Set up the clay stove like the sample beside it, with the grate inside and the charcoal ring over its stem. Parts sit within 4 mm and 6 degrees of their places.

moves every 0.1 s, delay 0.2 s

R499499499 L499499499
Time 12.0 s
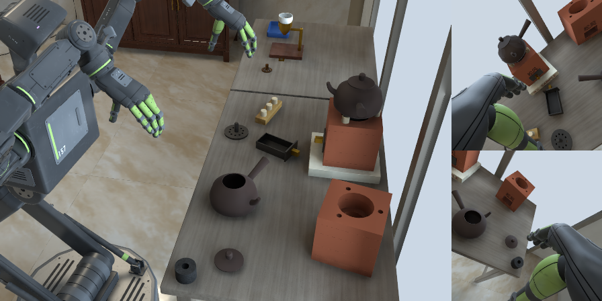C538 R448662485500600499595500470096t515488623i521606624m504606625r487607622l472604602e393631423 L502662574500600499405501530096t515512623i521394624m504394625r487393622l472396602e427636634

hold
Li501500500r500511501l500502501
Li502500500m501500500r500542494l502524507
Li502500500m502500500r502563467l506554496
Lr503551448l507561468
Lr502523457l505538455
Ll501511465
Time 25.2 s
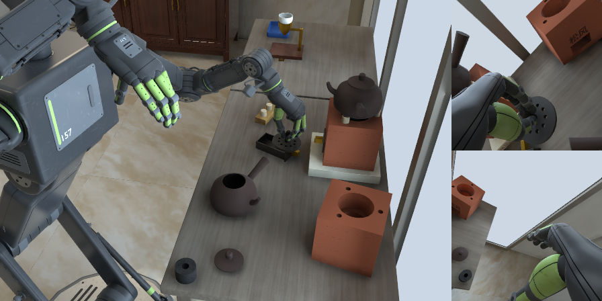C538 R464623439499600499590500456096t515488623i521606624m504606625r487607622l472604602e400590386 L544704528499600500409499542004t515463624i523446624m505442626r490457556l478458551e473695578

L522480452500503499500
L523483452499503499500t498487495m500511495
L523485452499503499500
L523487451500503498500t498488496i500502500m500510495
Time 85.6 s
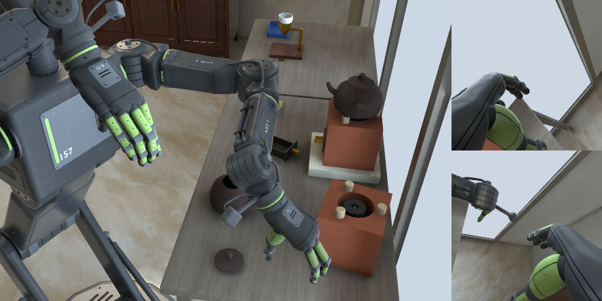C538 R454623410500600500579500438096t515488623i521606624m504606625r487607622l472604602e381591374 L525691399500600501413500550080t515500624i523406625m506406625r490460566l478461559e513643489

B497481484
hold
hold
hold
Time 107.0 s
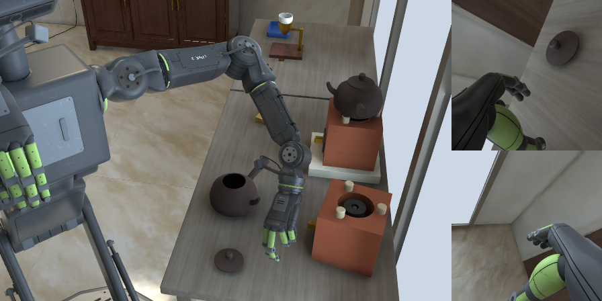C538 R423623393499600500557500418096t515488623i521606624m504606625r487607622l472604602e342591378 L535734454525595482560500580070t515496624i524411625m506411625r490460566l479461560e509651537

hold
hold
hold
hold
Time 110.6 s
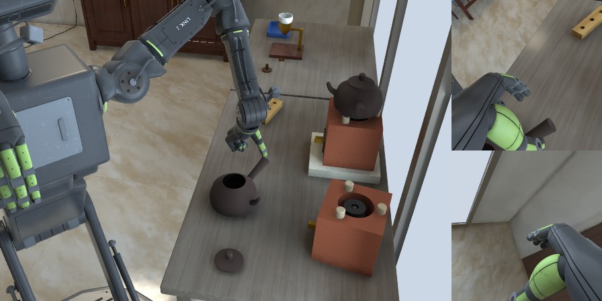C538 R423622393499600500556500417096t515488623i521606624m504606625r487607622l472604602e341591379 L519721534538592506566477428070t515496624i524411625m506411625r490460566l479461560e494613548

Li500499500
Lt515492502i501491499m500496500r500500501
Lt544467495i501476494m500484500r500500517l500501504
Lt555442478i502461483m499462495r497473548l497492529
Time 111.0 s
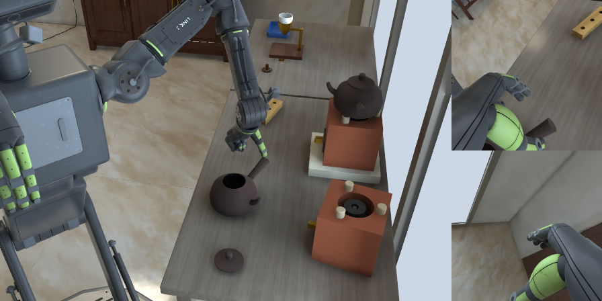C538 R423622393499600500556500417096t515488623i521606624m504606625r487607622l472604602e341591378 L519720534538592506566477428070t519494625i524408625m506410625r490460566l479461560e494613548

Lt537426459i502460477m498445480r492422546l487457544
L499499500t500431456i501475483m498456478r493403515l479427526
Lr496424484l483427496
Lt486481488i500494494m500496496r500472485l494465489
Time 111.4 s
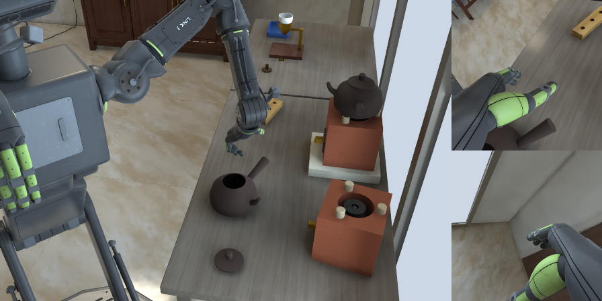C538 R423622393499600500556500417096t515488623i521606624m504606625r487607622l472604602e341591378 L519720534538592506566477428044t575418588i526363604m505354610r483390619l465422605e494613548

Lt492494496i500504502m500504503l500489492
Lt499500500i498527512m500522513r501512507l501501501
Lt503504503i497548510m500545513r502532511l504514506
Lt505505504i498545500m500554503r503549505l507534506
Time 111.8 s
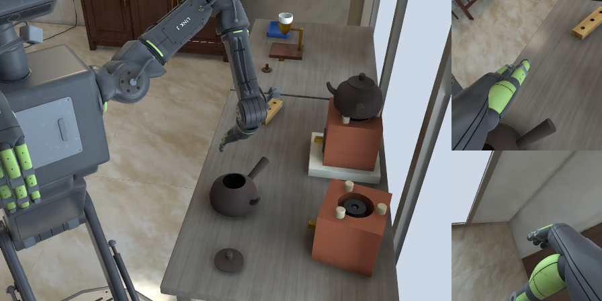C538 R423622393499600500556500417096t515488623i521606624m504606625r487607622l472604602e341591378 L519720534538592506566477428020t559398575i526370607m504357611r483365606l460385592e494613548

Lt505504502i499531492m500542494r503545495l507537500
Lr502525493l505528494
Lt501502501m500507496
Lr500503498l501506497
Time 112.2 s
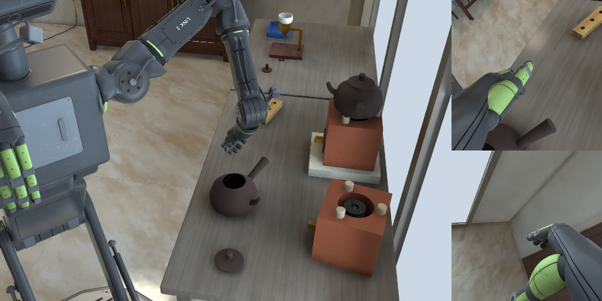C538 R423622393499600500556500417096t515488623i521606624m504606625r487607622l472604602e341591379 L519720534538592506566477428000t564403578i523418605m504414613r487418608l468425595e494613548

L500501500i499513493m500515491r501516490l501514491
L504509500500500499500
L509519500501499499500i500512492m501514492r500513492l501510493
L514529500501499499500i500510491m501512490r500511490l501508492
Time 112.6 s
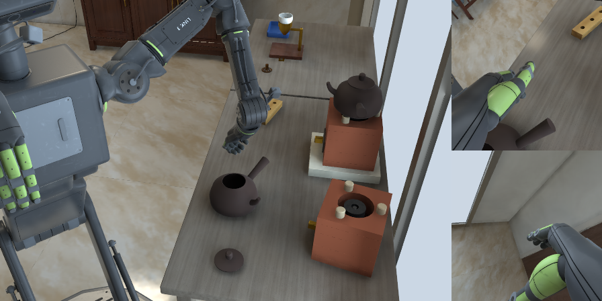C538 R423622393499600500556500417096t515488623i521606624m504606625r487607622l472604602e341591378 L520722534539592506566477428000t564404579i522430599m504427605r488432600l469440586e495614548

L518536500501499499500i500502498m500502498r500502498l501502498
L520538499t499499500i500502498m500502498r500502498l500501498
L519535498t497498500i500502498m500502497r500502498l500501498
L516524496t495498499i500503497m500503497r500503497l500502498
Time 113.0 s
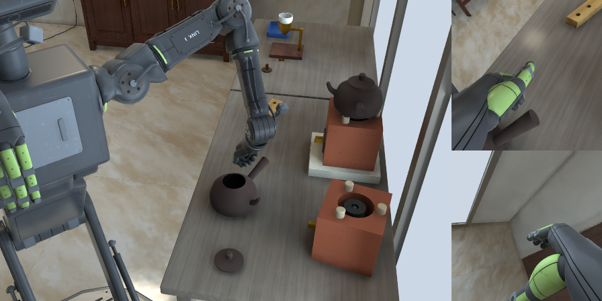C538 R423623393499600500556500417096t515488623i521606624m504606625r487607622l472604602e341591379 L528737534539592508567477429000t564404580i522436594m505435599r488439594l470445581e503628545

L513514494i500503497m500503497r500502497l500501498
L507505496t496499499i500502498m500502498r500502498l500501498
Lt505502501l500501498
Lr500501499
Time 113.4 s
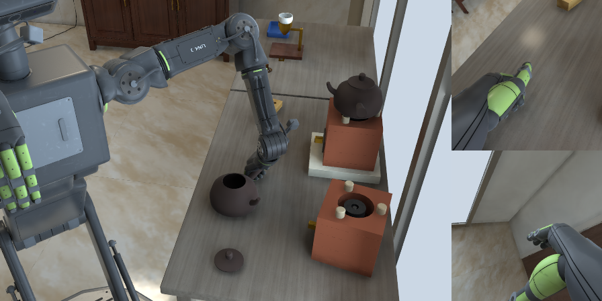C538 R423623393499600500556500417096t515488623i521606624m504606625r487607622l472604602e341591378 L534745532539592508567477429000t559402579i523440590m505439595r488443590l470447578e506637543

L499499500
Li500507501m500507502r501507501l501504501
Li500506494m500507495r501506493l501504495
Li499506493m500506492r500506492l501504494
Li499505492m500506492r500505492l501504494
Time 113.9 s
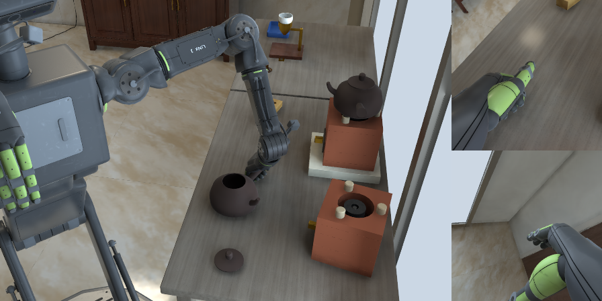C538 R423623393499600500556500417096t515488623i521606624m504606625r487607622l472604602e341591378 L534745532540591508567477429000t565404580i523444590m505443595r489447590l471450577e506637543

Li499504493m500505492r501504492l501503494
Li499504492m500504492r501504492l501502494
Li500503492m500504491r501503492l502502494
Li500502493m500503492r500502492l502502495
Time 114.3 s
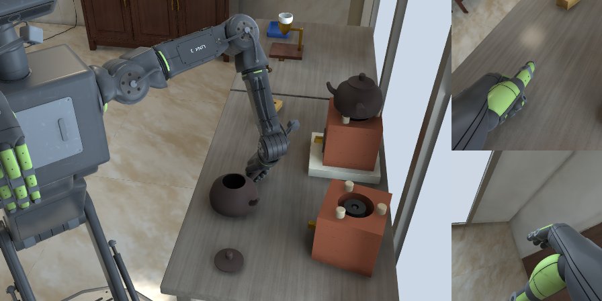C538 R423623393499600500556500417096t515488623i521606624m504606625r487607622l472604602e341591378 L534745532540591508567477429000t565404580i521450579m505450584r489454578l472455569e506637543

Li500503494m500503492r500502493l502501495
Li500503495m500503493r500503494l502501494
Li500503495m500503494r500503495l501501494
Li499503495m500503495r501503494
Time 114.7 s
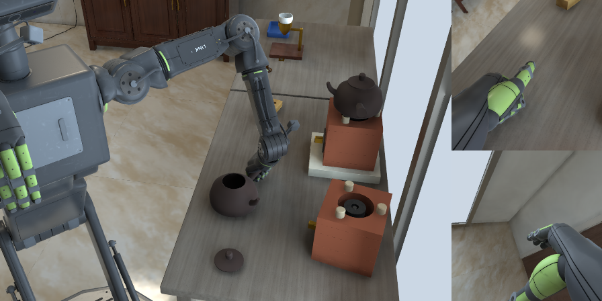C538 R423623393499600500556500417096t515488623i521606624m504606625r487607622l472604602e341591378 L534745532540591508567477429000t565404580i521454570m505454573r489457568l474456564e506637543

Lt499500500i499503495m500503495r501502494
Li499502494m500503495r501501494
Li499501494m500503495r501501493
L499498500
